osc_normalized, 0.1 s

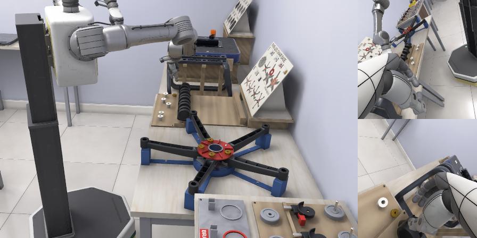R 610 223 911, 24 -4 -97, 10 100 -2, 34, tips 14 26 134, 25 76 136, 7 76 135, -11 44 71. L 366 580 1092, 0 0 -100, -17 99 0, 4, tips 17 -36 122, 19 -66 124, 7 -47 80, -11 -43 71. Base. Camera -118 -1516 1620, 36 81 -46, 92 -38 4

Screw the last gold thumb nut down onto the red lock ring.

[0.004, 0.031, -0.083, 0.001, 0.000, -0.056, 0.35, 0.000, 0.000, 0.000, 0.000, 0.000, 0.000, 0.000, 0.000, 0.000, 0.000, 0.000, 0.000, 0.000, 0.000, 0.000, 0.000, 0.000, 0.000, 0.93, 0.000, 0.000, 0.000, 0.000, 0.000, 0.000, 0.000, 0.000, 0.000, 0.000, 0.000, 0.000, 0.000, 0.000, 0.000]
